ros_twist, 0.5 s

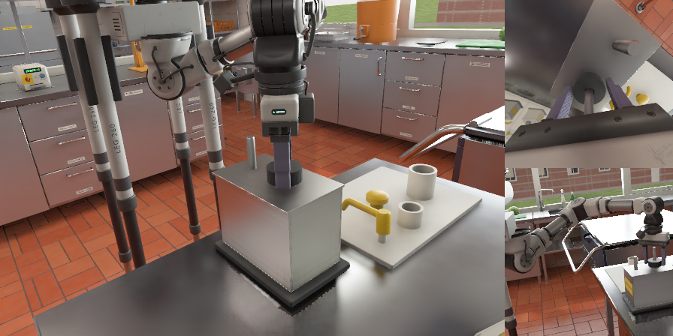R 773 -59 1095, 0 0 -100, -75 66 0, 61. Camera 1186 -376 1330, -77 49 -40, 56 83 -7

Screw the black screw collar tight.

twist: {linear: {x: 0.000, y: 0.000, z: 0.000}, angular: {x: 0.00, y: 0.00, z: -0.23}}
gripper: {position: 0.043}
